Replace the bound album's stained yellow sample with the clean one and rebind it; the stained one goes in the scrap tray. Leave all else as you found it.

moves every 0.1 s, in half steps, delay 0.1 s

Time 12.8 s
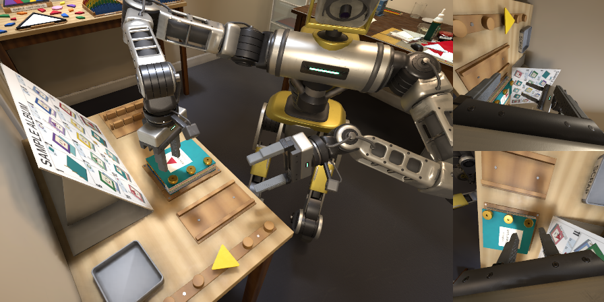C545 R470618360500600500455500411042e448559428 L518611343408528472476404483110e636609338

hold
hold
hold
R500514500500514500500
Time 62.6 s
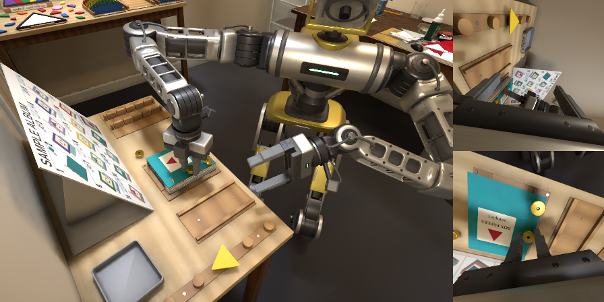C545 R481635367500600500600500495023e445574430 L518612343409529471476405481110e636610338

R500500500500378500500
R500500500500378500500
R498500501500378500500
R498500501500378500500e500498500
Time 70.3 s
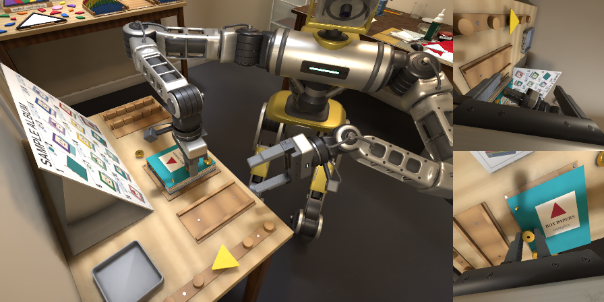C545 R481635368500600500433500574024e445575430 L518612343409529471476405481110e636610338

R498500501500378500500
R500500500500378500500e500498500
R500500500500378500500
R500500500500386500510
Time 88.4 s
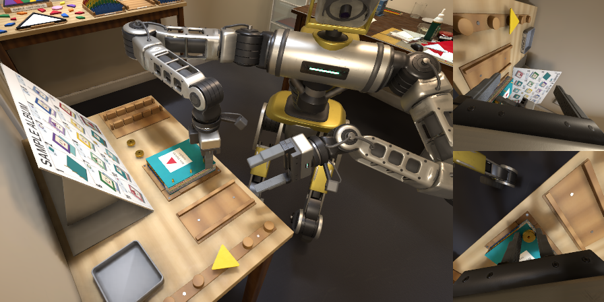C545 R492635376500600500499500400030e445575431 L518612343409529471476405481110e636610338

R500500500500614500500
R500500500500572500500
R500500500
R500500500500504500500
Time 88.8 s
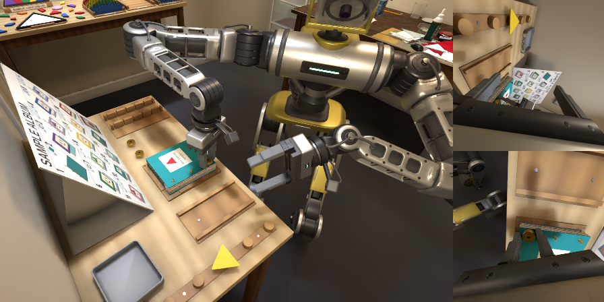C545 R492635376500600500448500415030e445574431 L518612343409529471476405481110e636610338

hold
hold
R500500500500500500470
hold
hold
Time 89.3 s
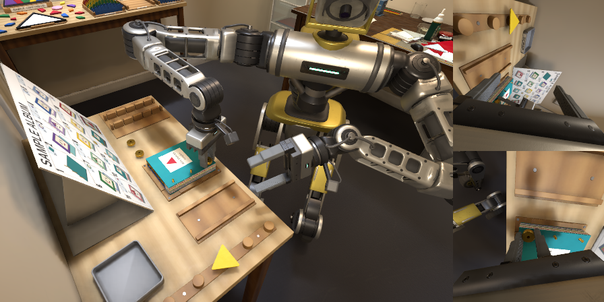C545 R492635376500600500447500415024e445574431 L518612343409529471476405481110e636610338

hold
R500500500500492500500
R500500500500450500500
R500500500500404500500
R500500500500382500500e503494497
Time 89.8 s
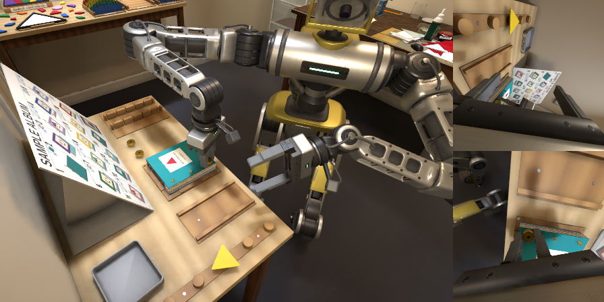C545 R492635376500600500470500405024e445575431 L518612343409529471476405481110e636610338

R500500500500378500500
R500500500500378500500
R501500502500378500500
R501500502500378500500
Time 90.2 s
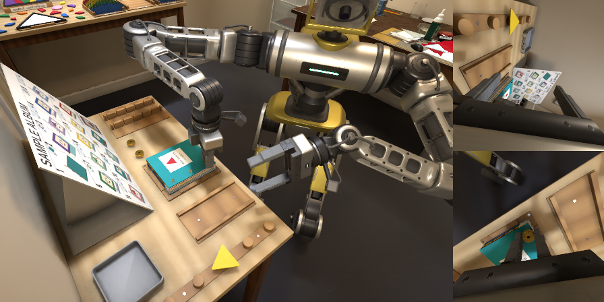C545 R492635376500600500555500417024e445575431 L518612343409529471476405481110e636610338

R500500500500378500500e501496497
R500500500500378500500
R500500500500378500500
R498500501500378500500
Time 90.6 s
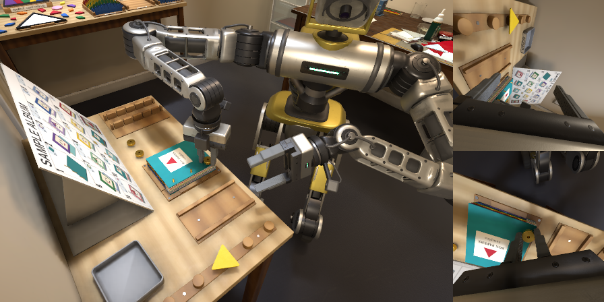C545 R492635376500600500600500502024e445575430 L518612343409529471476405481110e636610338

R498500501500378500500
R498500501500378500500e502494499
R498500501500378500500
R498500501500378500500
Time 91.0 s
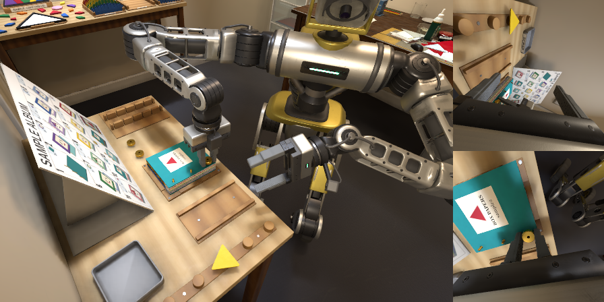C545 R492635376500600500569500572024e445574430 L518612343409529471476405481110e636610338

R498500501500378500500
R497500499500378500500
R497500499500378500500e500498500
R497500499500378500500
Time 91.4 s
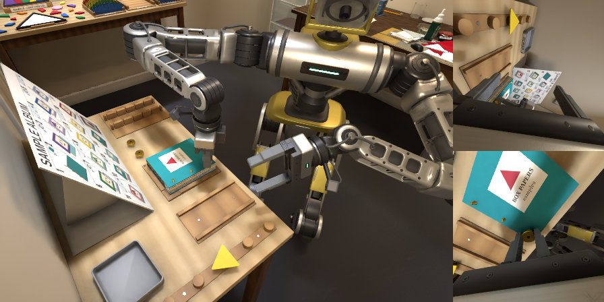C545 R492635376500600500487500599024e445575430 L518612343409529471476405481110e636610338

R498500501500378500500
R498500501500378500500
R500500500500378500500e499496503
R500500500500378500500
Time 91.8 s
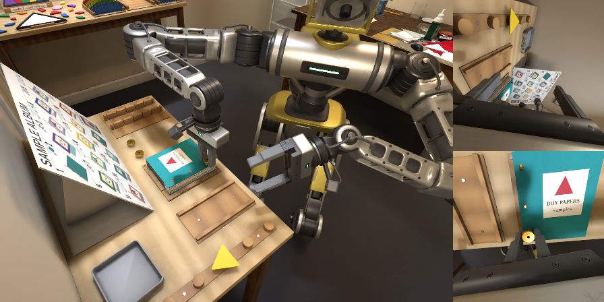C545 R492635376500600500414500552024e445575431 L518612343409529471476405481110e636610338

R500500500500378500500
R500500500500378500500
R500500500500386500510
R500500500500428500507
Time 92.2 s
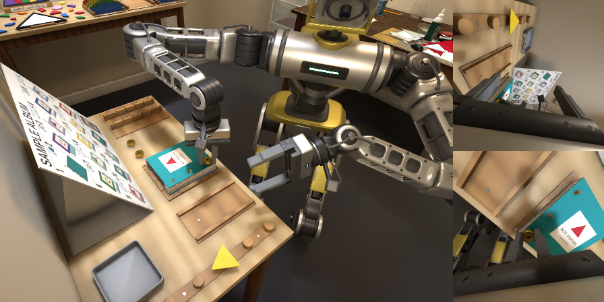C545 R492635376500600500406500466025e445576431 L518612343409529471476405481110e636610338

R500500500500472500500
hold
R500500500500508500500e503490497
R500500500500550500500
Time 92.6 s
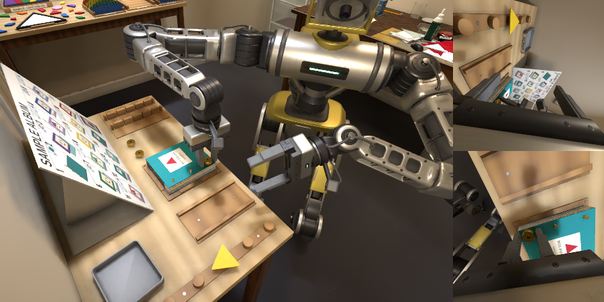C545 R492635376500600500415500447031e445575431 L518612343409529471476405481110e636610338

R500498500500596500500
R500500500500618500500
R500500500500622500500
R500500500500622500500e500494500
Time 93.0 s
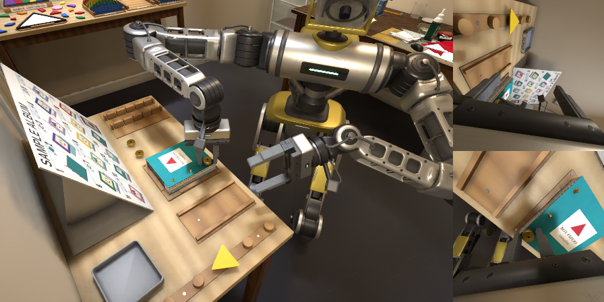C545 R492635376500600500401500512031e445575431 L518612343409529471476405481110e636610338

R500500500500622500500
R500500500500622500500
R500502500500622500500
R500500500500622500500
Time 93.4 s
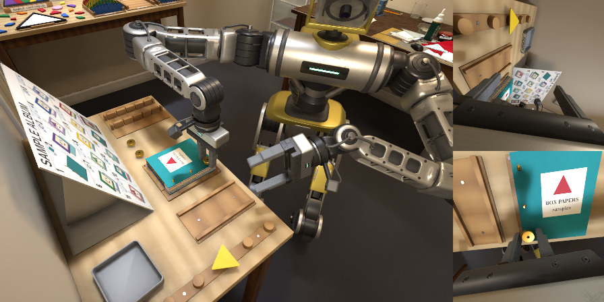C545 R492635376500600500447500585031e445575430 L518612343409529471476405481110e636610338

R500500500500622500500e499496503
R500500500500622500500
R500500500500622500500
R500500500500622500500
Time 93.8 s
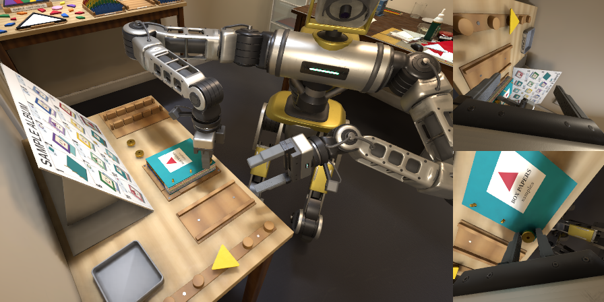C545 R492635376500600500534500594031e445575430 L518612343409529471476405481110e636610338

R500500500500622500500e499496503
R500500500500622500500
R500500500500622500500
R500500500500622500500
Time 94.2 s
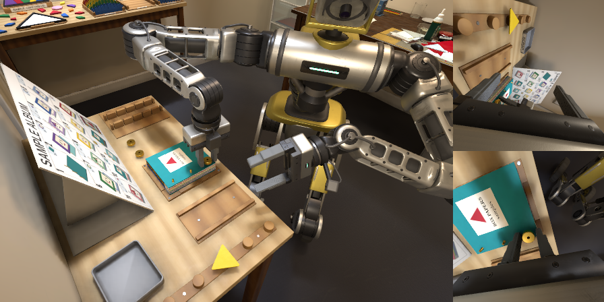C545 R492635376500600500595500533031e445575431 L518612343409529471476405481110e636610338

R500500500501622502500e502494495
R500500500501622502500
R501500497500622500500
R500500500500622500500
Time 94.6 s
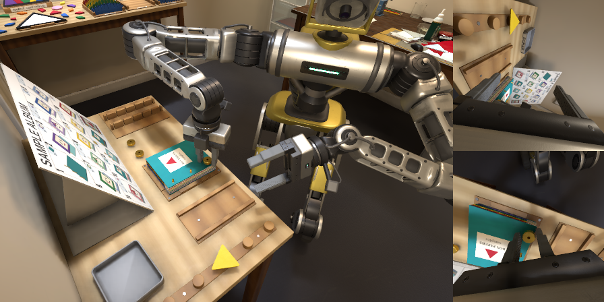C545 R492635376500600500584500446031e445575430 L518612343409529471476405481110e636610338

R500500500500622500500e499496503
R500500500500622500500
R500500500500622500500
R500500500500622500500
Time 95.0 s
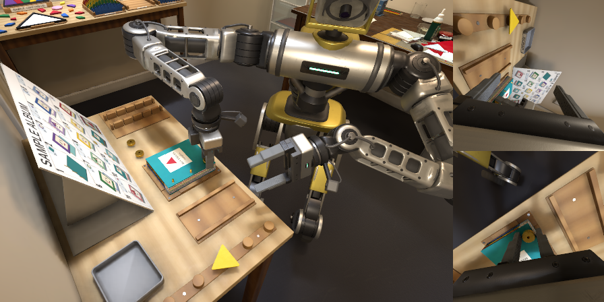C545 R492635376500600500511500401031e445574431 L518612343409529471476405481110e636610338

R500500500500612500500e503494497
R500500500500572500500
hold
hold
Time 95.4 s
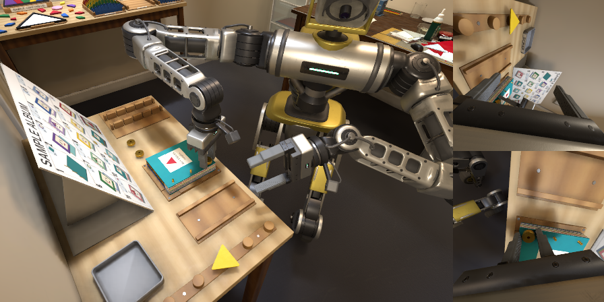C545 R492635376500600500448500415031e445574431 L518612343409529471476405481110e636610338

hold
R500500500500500500469
hold
hold
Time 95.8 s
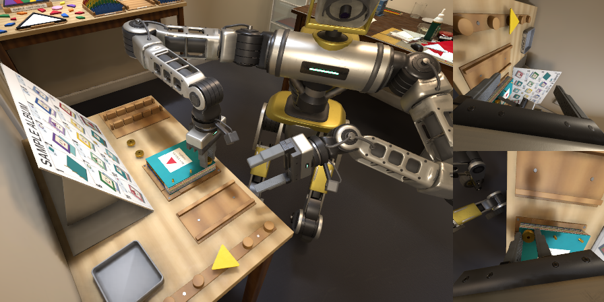C545 R492635376500600500448500415024e445574431 L518612343409529471476405481110e636610338

hold
R500500500500474500500
R500500500500426500500
R500500500500390500500
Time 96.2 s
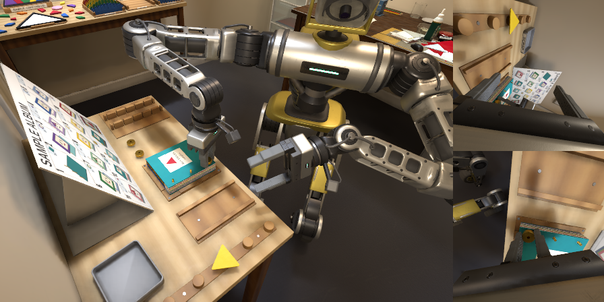C545 R492635376500600500470500405024e445574431 L518612343409529471476405481110e636610338

R500500500500380500500
R500500500500378500500e501498497
R500500500500378500500
R500500500500378500500
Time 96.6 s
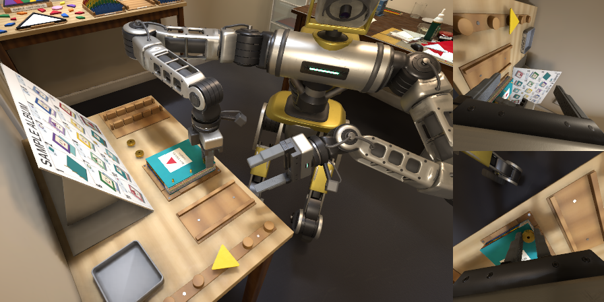C545 R492635376500600500555500417024e445574431 L518612343409529471476405481110e636610338

R500500500500378500500
R500500500500378500500e500496500
R500500500500378500500
R500500500500378500500
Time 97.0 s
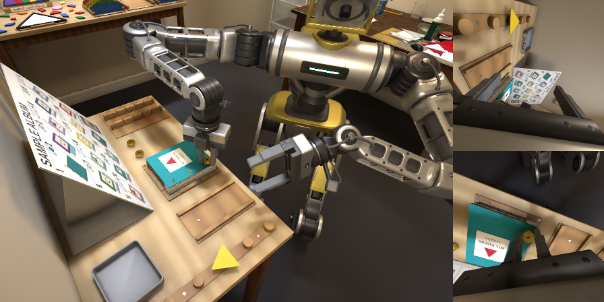C545 R492635376500600500600500502024e445574430 L518612343409529471476405481110e636610338

R500500500500378500500
R500500500500378500500e500498500
R500500500500378500500
R500500500500378500500
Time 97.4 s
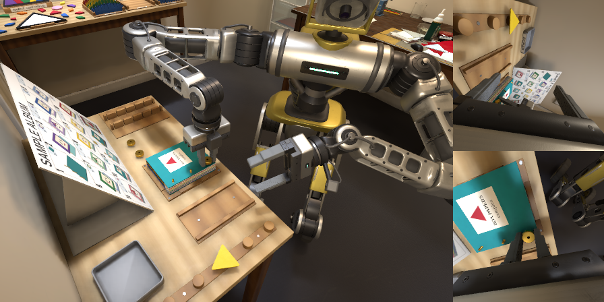C545 R492635376500600500569500572024e445575430 L518612343409529471476405481110e636610338

R500500500500378500500
R500500500500378500500e499498503
R500500500500378500500
R500500500500378500500
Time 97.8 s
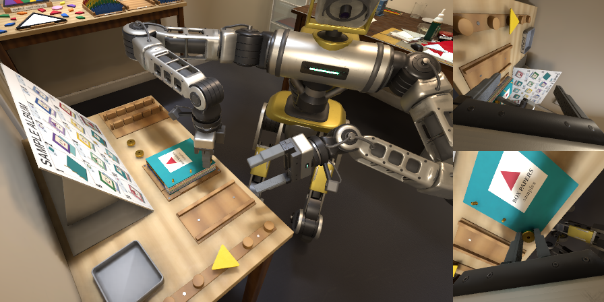C545 R492635376499600500487500599024e445575430 L518612343409529471476405481110e636610338

R500500500502378499500
R500500500502378499500e501496497
R500500500500378500500
R500500500500378500500
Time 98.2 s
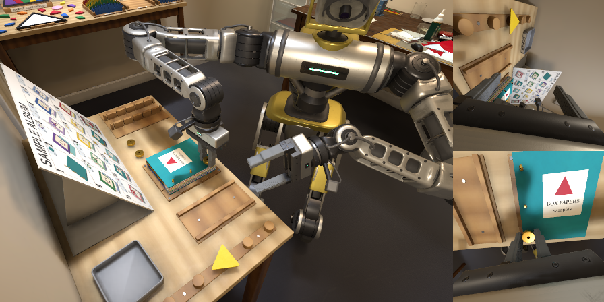C545 R492635376500600500414500552024e445575431 L518612343409529471476405481110e636610338

R500500500500378500500
R500500500500378500500e500498500
R500500500500378500500
R500500500500404500510
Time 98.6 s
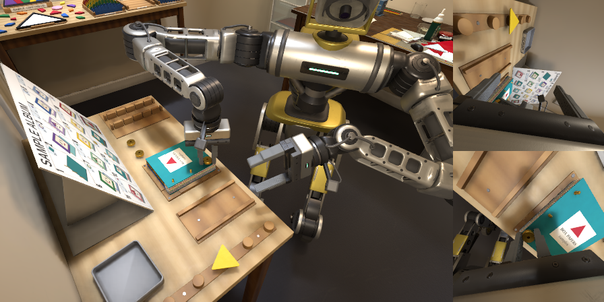C545 R492635376500600500406500466024e445575431 L518612343409529471476405481110e636610338

R500500500500452500507
R500500500500486500500
hold
R500500500500528500500
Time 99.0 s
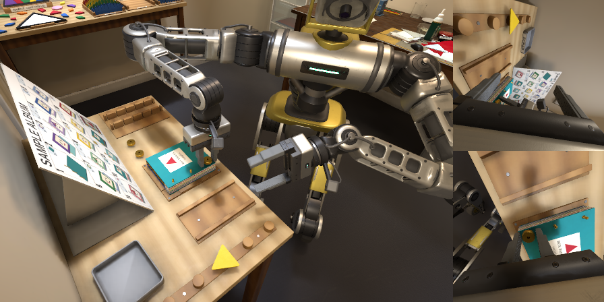C545 R492635376500600500416500446031e445576431 L518612343409529471476405481110e636610338

R500500500500576500500
R500500500500610500500e499494503
R500500500500620500500
R500500500500622500500
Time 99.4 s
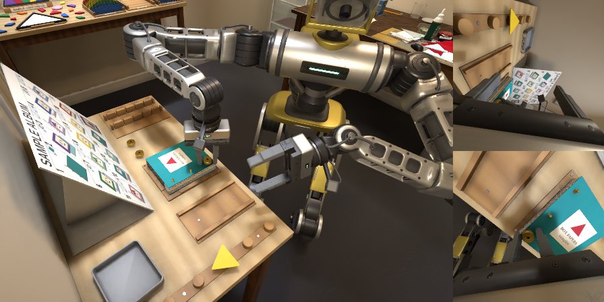C545 R492635376500600500401500512031e445575431 L518612343409529471476405481110e636610338

R500500500500622500500
R500500500500622500500e500496500
R500500500500622500500
R500500500500622500500
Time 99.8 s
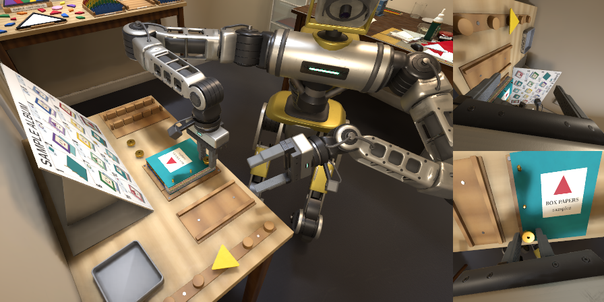C545 R492635376500600500447500585031e445575430 L518612343409529471476405481110e636610338

R500500500500622500500
R500500500500622500500e499496503
R500500500500622500500
R500500500500622500500
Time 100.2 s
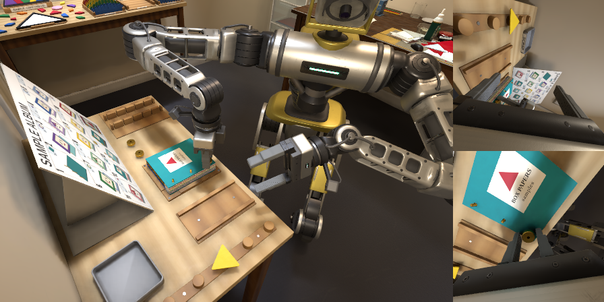C545 R492635376500600500534500594031e445575430 L518612343409529471476405481110e636610338

R500500500500622500500
R500500500500622500500e499496503
R500500500500622500500
R500500500500622500500
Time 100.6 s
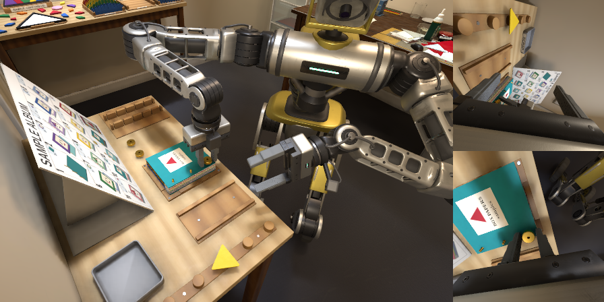C545 R492635376500600500595500533031e445575431 L518612343409529471476405481110e636609338

R500500500500622500500
R500500500501622502500e502494495
R500500500501622502500
R500500500500622500500
